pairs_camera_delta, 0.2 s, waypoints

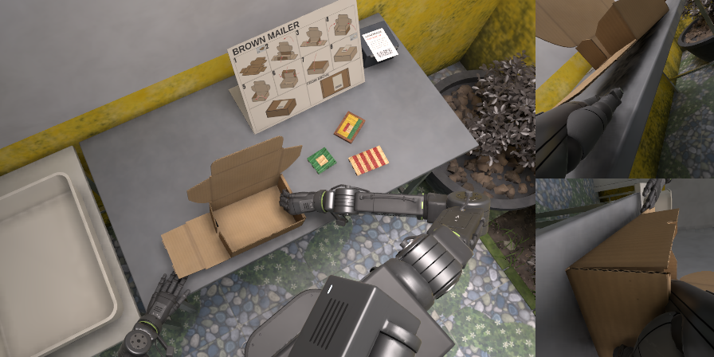R 65 63 1302, -35 -26 90, -90 35 -25, 3, tips 8 32 102, 16 48 103, 3 49 104, -10 49 102, -23 49 91. L -265 351 1248, 8 13 99, -34 94 -10, 25, tips 47 -87 63, 23 -120 81, 4 -129 86, -14 -119 86, -34 -103 72. Base. Camera 2050, 0 -36 -93

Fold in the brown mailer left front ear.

R: position x=-1 y=+1 z=+6 rotation rx=+1.0 ry=+0.8 rz=-0.8 grip=-3 thumb thumb_x=+10 thumb_y=+35 thumb_z=-23 index index_x=+1 index_y=-15 index_z=-7 middle middle_x=+1 middle_y=-11 middle_z=-5 ring ring_x=+0 ring_y=-6 ring_z=-2 little little_x=+1 little_y=-2 little_z=-1 | L: position x=+1 y=-10 z=-12 rotation rx=+0.0 ry=-0.1 rz=+0.0 grip=+1 thumb thumb_x=+0 thumb_y=+0 thumb_z=+0 middle middle_x=+1 middle_y=+0 middle_z=+0 ring ring_x=+0 ring_y=-3 ring_z=-4 little little_x=+0 little_y=-1 little_z=-2 | base forward=+0 left=+0 turn_left=+0.0
